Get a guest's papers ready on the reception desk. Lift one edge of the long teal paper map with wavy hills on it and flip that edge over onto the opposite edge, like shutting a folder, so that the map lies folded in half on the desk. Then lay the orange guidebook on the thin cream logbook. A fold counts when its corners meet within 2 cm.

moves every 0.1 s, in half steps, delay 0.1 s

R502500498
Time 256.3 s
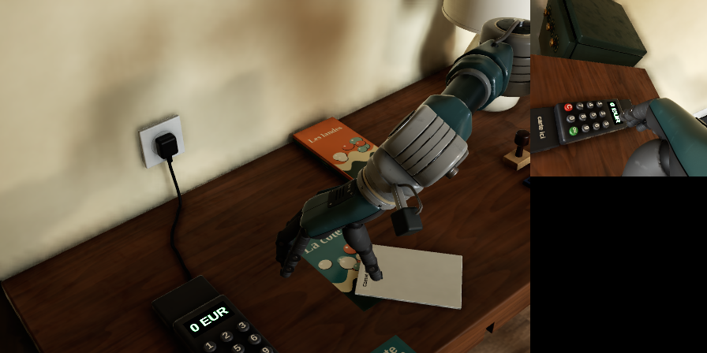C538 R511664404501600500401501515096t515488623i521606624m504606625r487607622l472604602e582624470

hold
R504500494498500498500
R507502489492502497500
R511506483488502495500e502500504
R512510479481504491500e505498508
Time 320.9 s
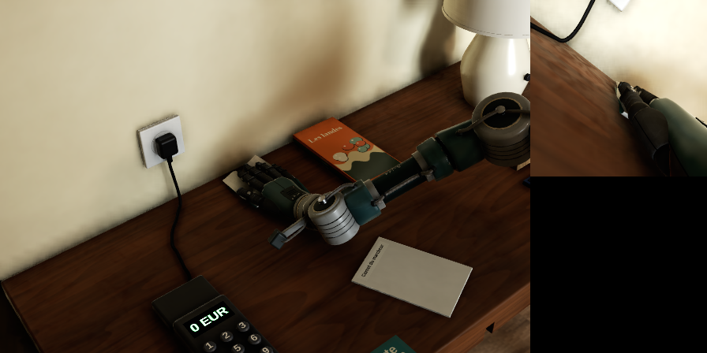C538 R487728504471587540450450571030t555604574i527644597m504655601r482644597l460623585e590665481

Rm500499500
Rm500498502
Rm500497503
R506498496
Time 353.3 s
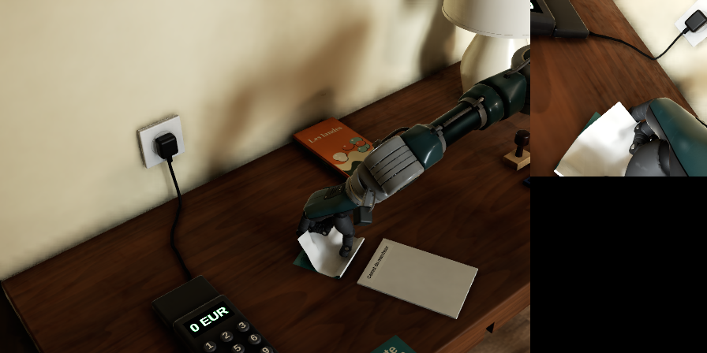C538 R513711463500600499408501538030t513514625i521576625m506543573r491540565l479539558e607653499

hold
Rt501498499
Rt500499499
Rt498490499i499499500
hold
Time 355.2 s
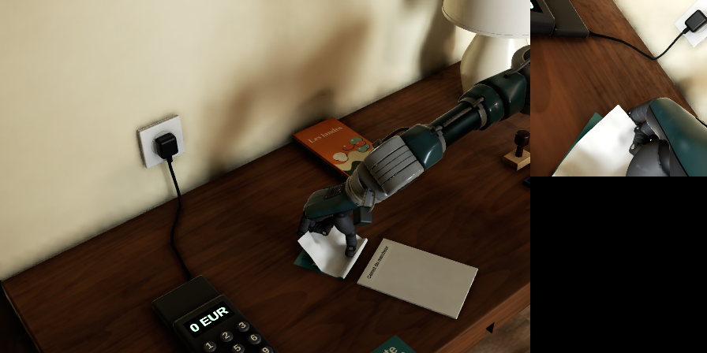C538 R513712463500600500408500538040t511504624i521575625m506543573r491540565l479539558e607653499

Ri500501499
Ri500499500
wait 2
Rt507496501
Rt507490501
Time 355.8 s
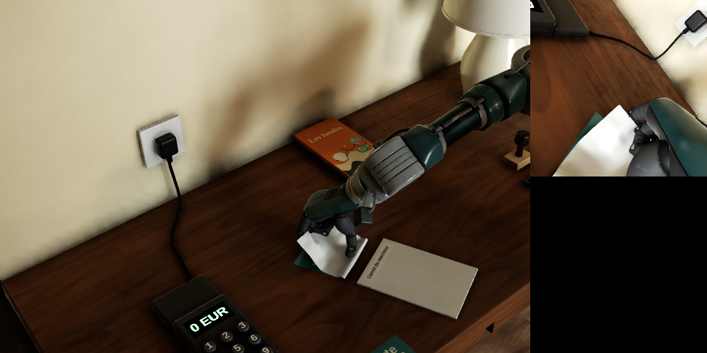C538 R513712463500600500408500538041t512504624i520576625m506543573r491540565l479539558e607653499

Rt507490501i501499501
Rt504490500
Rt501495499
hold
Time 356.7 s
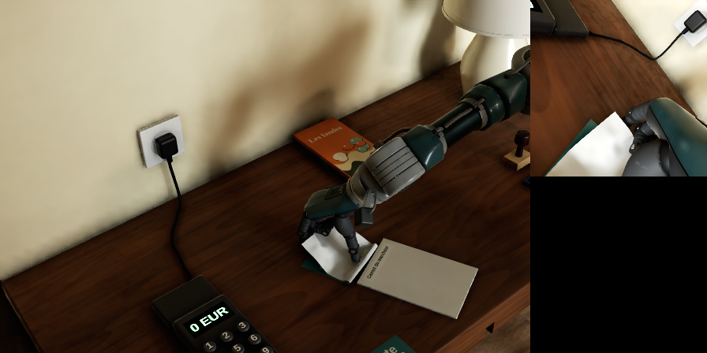C538 R514712463499600500408499538053t518491624i521575625m506543573r491540565l479539558e607653500

Ri499500500
Ri500500501
R502502500502500504500i501498501
R502500500502500506500i501497501
R504500498502500506500i502499501
Ri501501500
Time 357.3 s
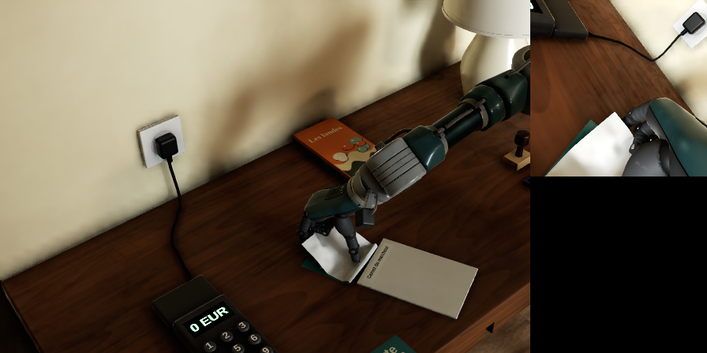C538 R513712464498600501408498538053t518490624i521574626m506543573r491540565l479539558e607653500

Ri500502500
hold
hold
Rt497509501
Rt496519501
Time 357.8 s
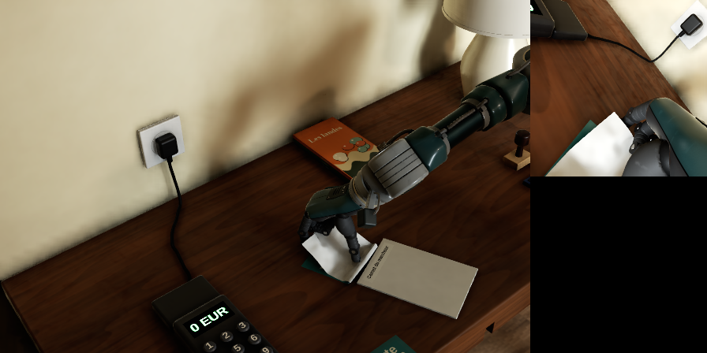C538 R514711463496600501408496538053t518491624i521575626m506543573r491540565l479539558e608653500

Rt497520501
Rt498521500
Rt501516499
Rt501510500
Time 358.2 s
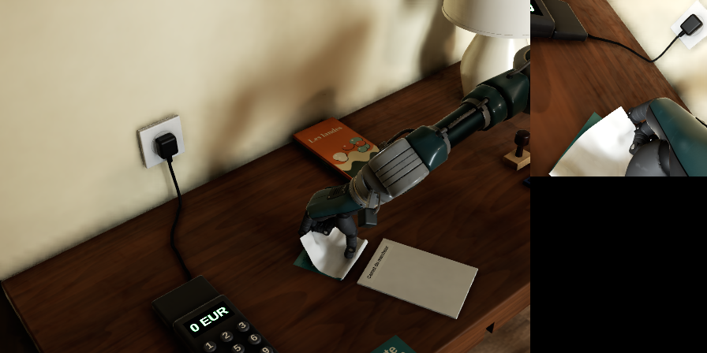C538 R514711463497600501408497538033t514511625i521575626m506543573r491540565l479539558e608653500

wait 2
Rt501505500
Rt502507500
Rt502508499
Rt503509499
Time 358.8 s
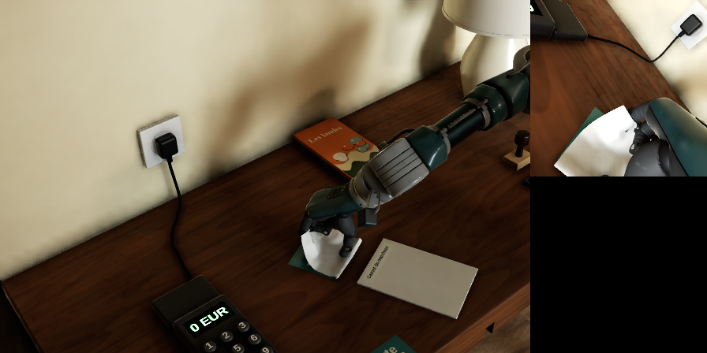C538 R514711463497600501408496538027t515517625i521575626m506543573r491540565l479539558e608653500

hold
Rt501503499
R500506500500500496500t500498500
R500506500497500492500t499496501
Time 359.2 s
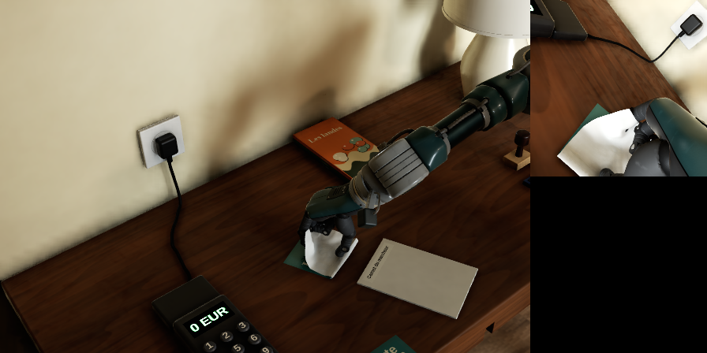C538 R514711464497600501408497538023t517521623i521575626m506543573r491540565l479539558e607653500

R500506498497500492500t498495501
hold
Ri499500499
Ri499501499
hold
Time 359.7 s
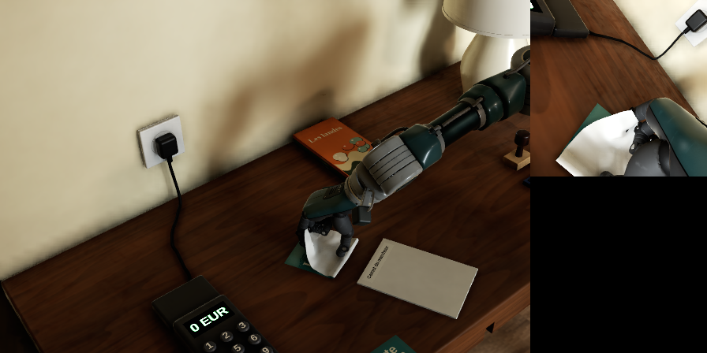C538 R513712463500600499408501538025t515519624i520575625m506543573r491540565l479539558e607653499

R504504500500500498500
R504504500500500496500
R502504500498500496500i501500501
Ri501499501
R504504498500500498500i502498502
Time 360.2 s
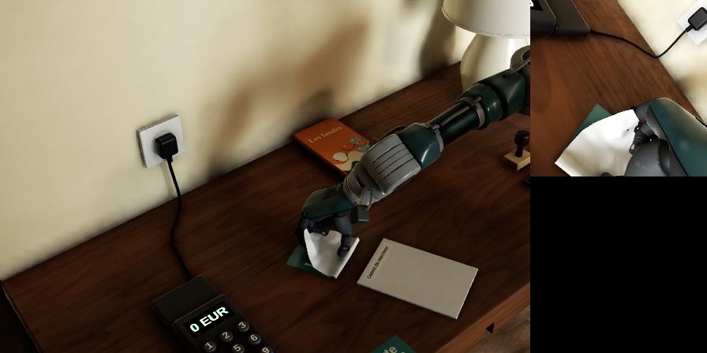C538 R513712464502600498408503538027t515517624i521575625m506543573r491540565l479539558e606653499

hold
hold
hold
Rt500489500i500500499
Rt500485500i499503499
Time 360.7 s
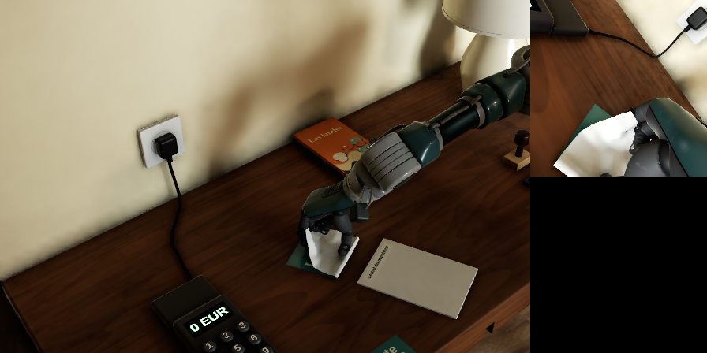C538 R513711464502600499408502538027t515516624i522574627m506543573r491540565l479539558e606653499

Ri498505498
Ri498504498
hold
Ri500502501
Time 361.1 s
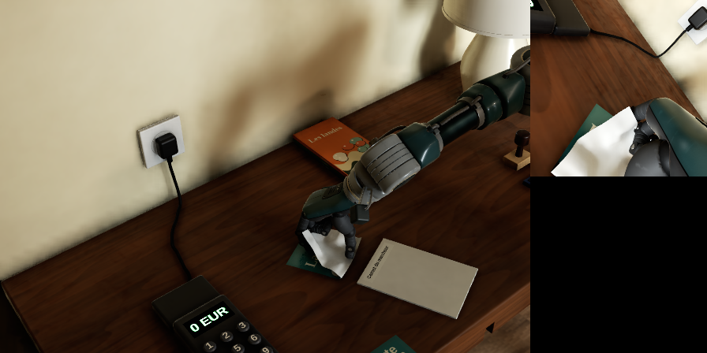C538 R513712463502600499408503538042t515503625i520576624m506543573r491540565l479539558e606653499

Ri501498502
R502502500i502493502
Ri502493501
Ri502493501
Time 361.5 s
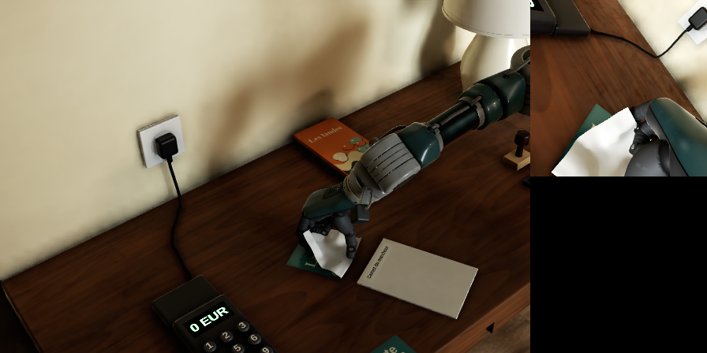C538 R513711464502600499408503538043t515501624i521575626m506543573r491540565l479539558e606653499

hold
Ri500498500
Ri499501499
Ri498506499
R504506498502500504500i497507498
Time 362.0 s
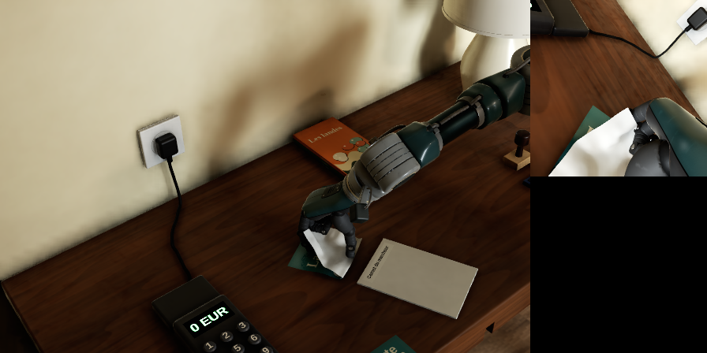C538 R513711464502600499408503538041t515501624i522572626m506543573r491540565l479539558e606653499

R506504498505500512500i496507498
R506502498505500512500i497508499
Ri500502501
R502506498502500502500i503497502
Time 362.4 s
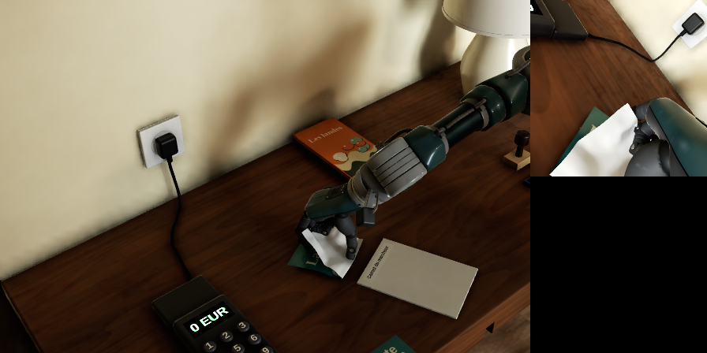C538 R514711463497600500408497538045t515501624i518579624m506543573r491540565l479539558e608653500

Ri503495501
hold
Ri500501500
Ri500515500
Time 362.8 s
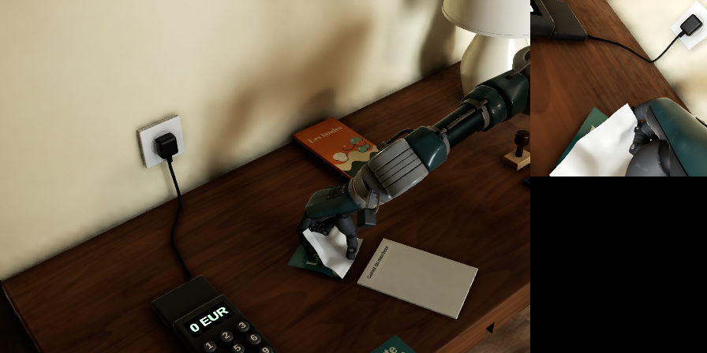C538 R513711463496600501408496538044t515501624i521576625m506543573r491540565l479539558e608653500

Ri500516500
Ri500516499
Ri500511499
Ri500508499
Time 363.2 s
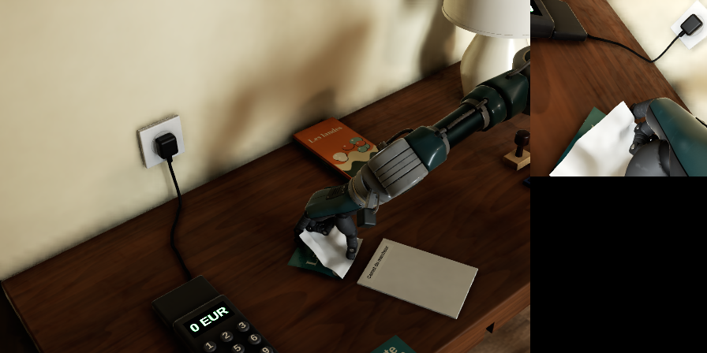C538 R513711463497600501408496538051t515501624i521592625m506543573r491540565l479539558e608653500

Ri500506500
Ri500505500
Ri500504499
Ri501506498
Ri501506498
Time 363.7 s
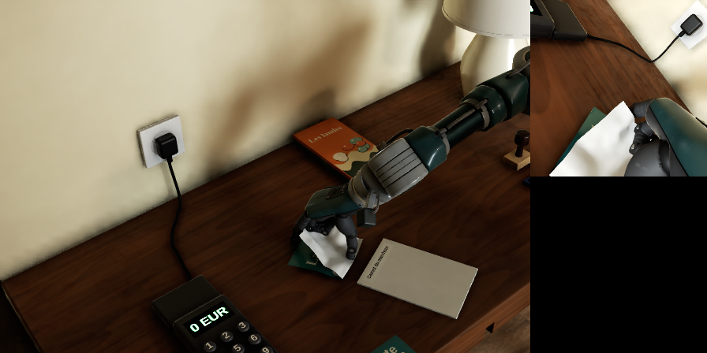C538 R513711463497600501408496538057t515501624i521603624m506543573r491540565l479539558e608653500

Ri500503500
Ri500501500
Ri500503499
R504504498i500505498
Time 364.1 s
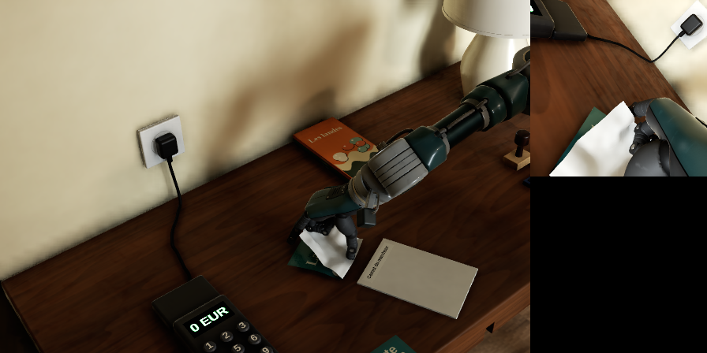C538 R513711463497600501408496538060t515501624i521608623m506543573r491540565l479539558e607653500

R502498500i500504499
R500486502502498502500i500502499
R496464502502490502500
R494446500500482502500e508478505
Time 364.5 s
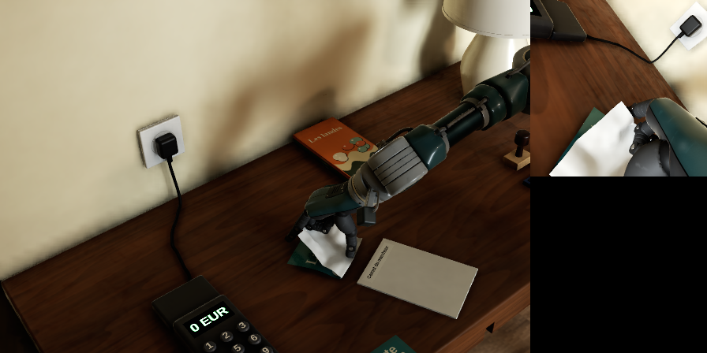C538 R513710464496600501407496537060t515501624i521611622m506543573r491540565l479539558e608653500

R494444502500476502500e511478507
R496454502500472500500e515480509
R498464502500474500500
R498472500500478500500
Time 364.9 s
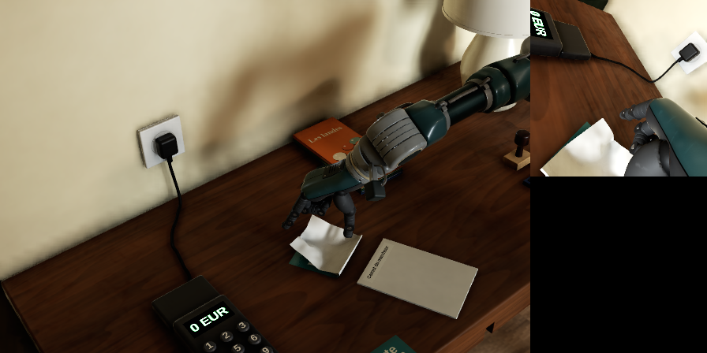C538 R512700465496600501402496521059t515501624i521609623m506543573r491540565l479539558e610649502

R500480498
R500492498500494500500
R502498498
hold
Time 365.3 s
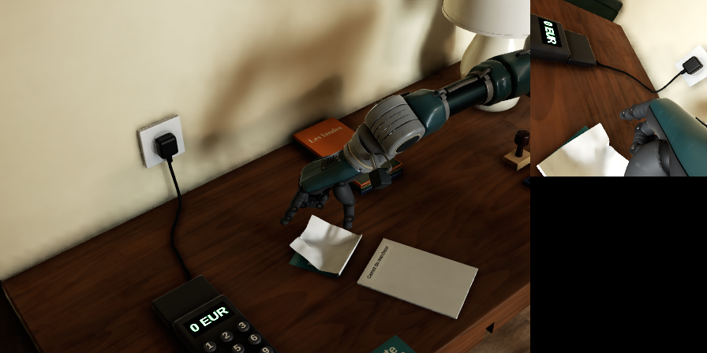C538 R511697465496600500401496513060t515501624i521609623m506543573r491540565l479539558e611648502

Rt500501500i498502499m500500501r500500502l500500501
R502500498500496500500t500507500i494492502
R500500498502486500500t500512500i494486502
R496500500502474500500t500513500
R494500502500466498500t500513500i499490500
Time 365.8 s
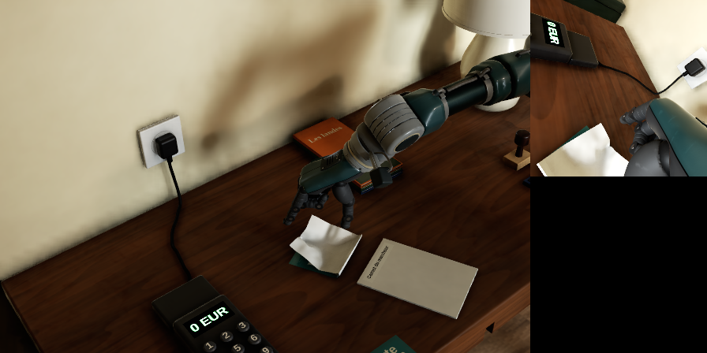C538 R511697465496600500400496509050t515507625i516600626m506543574r491540566l479539559e611648502

R494500502500462498500i500490500
R492500501502460498500i500488500
R492500501502460498500i500489500
R494502500500460498500t500501500i500489500
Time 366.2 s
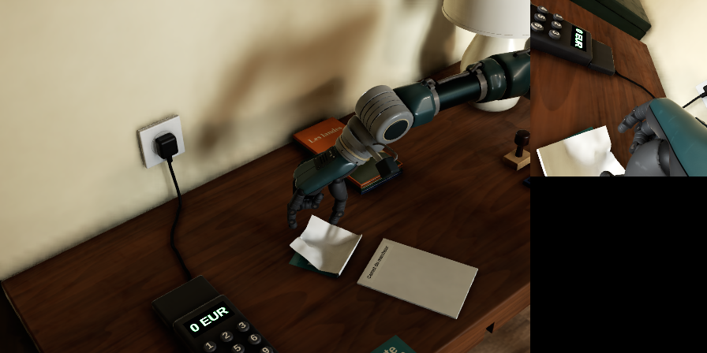C538 R509697466497600500402498480029t515520624i515584626m506543574r491540566l479539559e611650502

R496502502500460498500t500502500i500497500r499500499
R494502500502460498500t501516497i501485498m500500498r499500498l500500499
R494502500502460498500t500500499i500496500m500501500r499500500l500500501
R494504500500460500500t501508498i501489498m500500499r500500499l500500499
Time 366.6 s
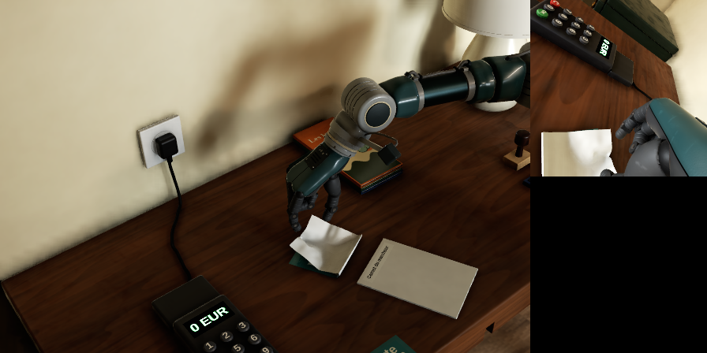C538 R508698466499600500411499454015t515527624i516572625m506543573r490540565l479539559e608653500

R496504500500460500500t499492501i499503500m500500501r500500501l500500501e477512482
R496506500502460498500i499503500m500500501
R496508500502460498500i499505501
R498514500500460500500t500497501
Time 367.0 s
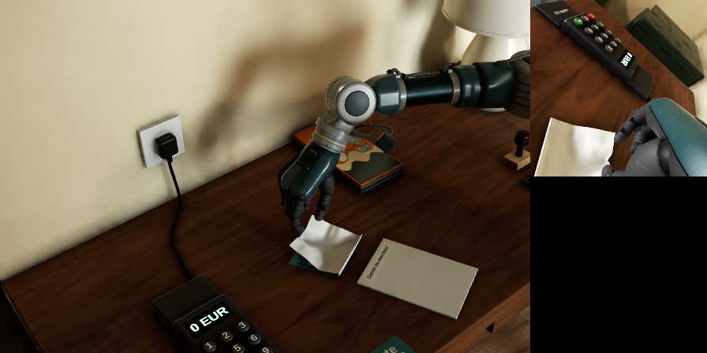C538 R506699467500600500425500434019t515524624i515571625m506543574r490540566l478539559e604654497

R498514500500462500500
R500512500500464500500
R500510498500472500500
R500506498500478500500
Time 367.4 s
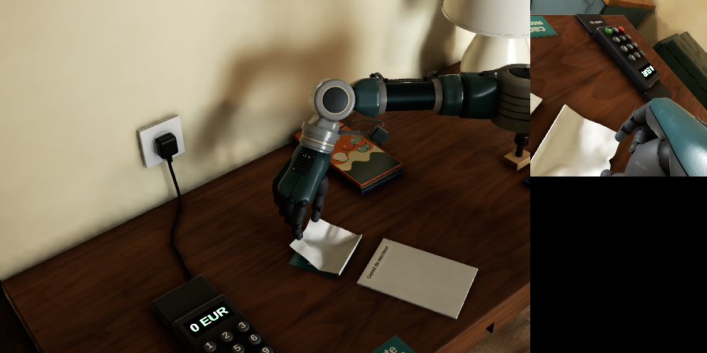C538 R505702467500600500445500416023t515521625i515574625m506544574r490540566l478539560e598657492

R502504498502486500500
hold
hold
hold
